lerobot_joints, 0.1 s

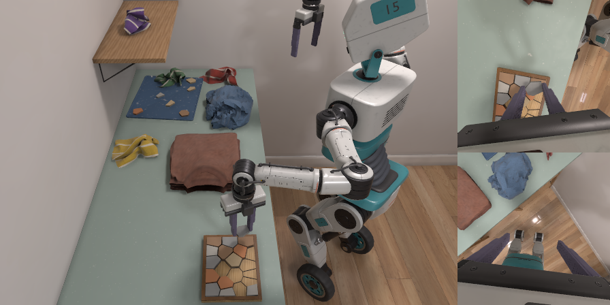R joints 153 8 -116 74 -28 99 -124, 369 -29 374, 0 0 -100, 0 -100 0, 128. L joints 78 138 -81 102 99 -89 -60, 69 651 85, 0 0 -100, -42 -91 0, 44. Torso joints 271. Base. Camera -406 1189 1060, 53 -53 -67, -71 -71 0
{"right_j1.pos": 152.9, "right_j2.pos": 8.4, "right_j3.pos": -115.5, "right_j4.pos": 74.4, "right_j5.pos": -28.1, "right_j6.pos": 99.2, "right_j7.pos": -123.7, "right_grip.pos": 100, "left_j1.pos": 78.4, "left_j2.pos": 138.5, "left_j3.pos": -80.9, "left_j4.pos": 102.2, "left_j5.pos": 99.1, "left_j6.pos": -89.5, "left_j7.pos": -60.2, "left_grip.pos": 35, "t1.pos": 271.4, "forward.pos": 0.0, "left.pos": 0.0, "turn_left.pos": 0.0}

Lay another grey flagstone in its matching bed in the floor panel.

{"right_j1.pos": 153.0, "right_j2.pos": 8.4, "right_j3.pos": -115.5, "right_j4.pos": 74.4, "right_j5.pos": -28.1, "right_j6.pos": 99.2, "right_j7.pos": -123.7, "right_grip.pos": 100, "left_j1.pos": 76.9, "left_j2.pos": 138.6, "left_j3.pos": -81.4, "left_j4.pos": 100.6, "left_j5.pos": 99.7, "left_j6.pos": -88.0, "left_j7.pos": -42.9, "left_grip.pos": 27, "t1.pos": 271.5, "forward.pos": 0.2, "left.pos": 0.0, "turn_left.pos": 0.0}
